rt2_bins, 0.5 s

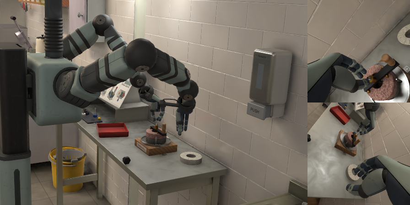R 447 -257 924, -1 1 -100, 50 87 0, 30, tips 12 18 104, 18 61 105, 3 61 105, -10 62 102. L 503 12 888, 0 0 -100, -100 -8 0, 9, tips 13 -25 105, 20 -47 106, 6 -46 106, -9 -34 56. Base. Camera -336 -1463 1394, 47 85 -25, 88 -47 5

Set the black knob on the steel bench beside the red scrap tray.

0 128 128 128 128 128 128 160 128 128 128 128 128 128 128 128 128 128 128 128 128 128 132 128 128 128 255 128 123 128 128 131 127 128 129 128 128 128 128 128 128 128
